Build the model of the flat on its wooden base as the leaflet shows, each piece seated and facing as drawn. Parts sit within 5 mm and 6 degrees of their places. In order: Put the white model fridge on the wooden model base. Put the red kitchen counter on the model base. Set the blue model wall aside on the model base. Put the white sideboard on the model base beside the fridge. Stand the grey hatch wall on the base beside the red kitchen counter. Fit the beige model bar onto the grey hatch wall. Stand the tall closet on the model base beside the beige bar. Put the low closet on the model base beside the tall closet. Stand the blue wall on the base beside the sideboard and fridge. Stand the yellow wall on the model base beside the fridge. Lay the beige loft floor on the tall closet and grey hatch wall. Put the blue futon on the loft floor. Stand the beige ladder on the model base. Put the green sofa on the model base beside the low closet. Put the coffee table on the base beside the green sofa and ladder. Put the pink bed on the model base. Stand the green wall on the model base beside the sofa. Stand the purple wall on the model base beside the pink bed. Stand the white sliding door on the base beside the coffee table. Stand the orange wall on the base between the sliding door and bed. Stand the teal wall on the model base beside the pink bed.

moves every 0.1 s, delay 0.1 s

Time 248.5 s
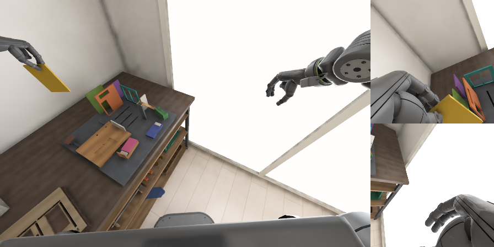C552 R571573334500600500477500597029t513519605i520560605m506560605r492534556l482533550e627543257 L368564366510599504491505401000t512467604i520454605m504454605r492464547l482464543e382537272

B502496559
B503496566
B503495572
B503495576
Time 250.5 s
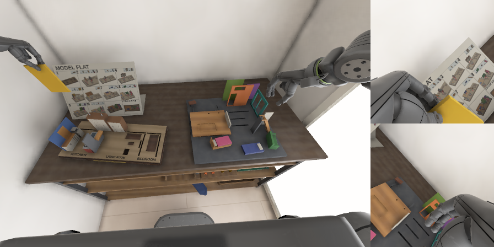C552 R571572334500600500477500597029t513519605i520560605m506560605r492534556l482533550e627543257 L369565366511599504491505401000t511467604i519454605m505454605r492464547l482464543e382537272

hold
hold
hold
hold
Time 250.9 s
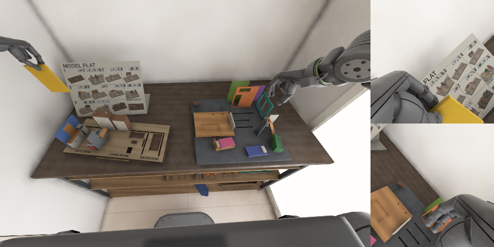C552 R571573334500600500477500597029t513519605i520560605m506560605r492534556l482533550e627542256 L369565366511599504491505401000t511467604i519454605m505454605r492464547l482464543e382537272

hold
hold
L505509497500499501500
L509520495500498502500
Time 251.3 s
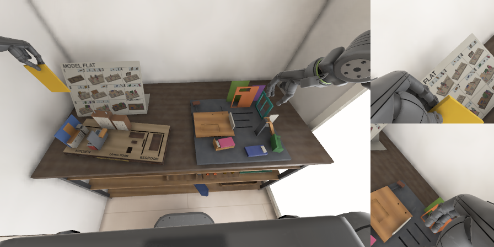C552 R571572334500600500477500597029t513519605i520560605m506560605r492534556l482533550e627543257 L369565366511599504491505401000t511467604i519454605m505454605r492464547l482464543e382537272

L508532494
L506540496
L503544497
L501546498
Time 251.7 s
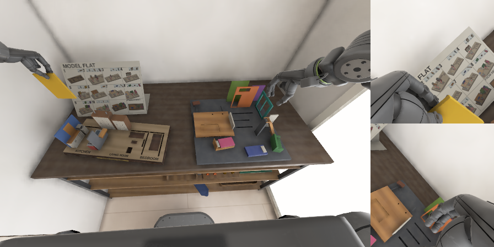C552 R571572334500600500477500597029t513519605i520560605m506560605r492534556l482533550e627543257 L371574365509600504492505400000t511467604i519454605m505454605r492464547l482464543e379540269

L501547498
L501547498
L501547498e500514501
L500546498e501512502
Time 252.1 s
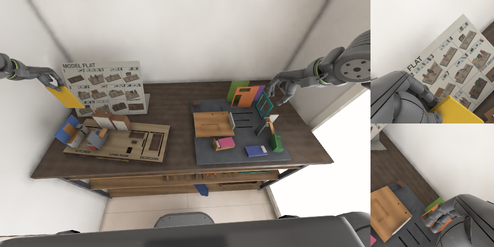C552 R571572334500600500477500597029t513519605i520560605m506560605r492534556l482533550e627543257 L371589365509600504492504400000t511467604i519454605m506454605r492464547l482464543e378545267

L500546499
L500546499
L500547499
L501546498
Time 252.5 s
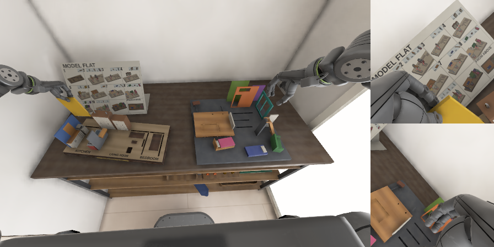C552 R571572334500600500477500597029t513519605i520560605m506560605r492534556l482533550e627543257 L371604365509600504492504400000t511467604i519455605m506454605r492464547l482464543e378549268

L501544498
L500540498
L500528499
hold
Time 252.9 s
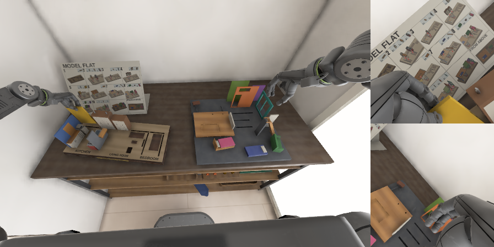C552 R571572334500600500477500597029t513519605i520560605m506560605r492534556l482533550e627543257 L371617365509600504492504400000t511466604i519455605m506454605r492464547l482464543e379555270

L501506499t506469483i497517492m498517490
hold
hold
hold
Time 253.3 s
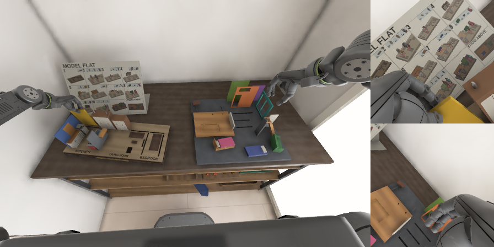C552 R571572334500600500477500597029t513519605i520560605m506560605r492534556l482533550e627543257 L371620365509600504492505400000t512467604i521455605m506454606r492464547l482464543e380557271

hold
hold
L501498499
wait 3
L502500497501497501500
L504500494501494501500
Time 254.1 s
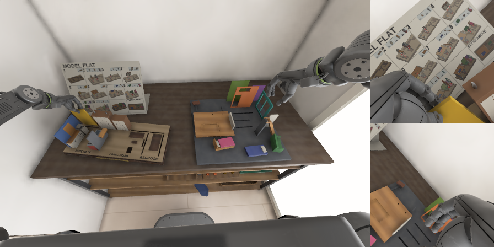C552 R571572334500600500477500597029t513519605i520560605m506560605r492534556l482533550e627543257 L371620365509600504492505400000t512467604i521455605m506454606r492464547l482464543e380557271

L506501493501492502500
L506501492502492502500t507469483i495516492m498518489
L505500494
L503500496501497500500
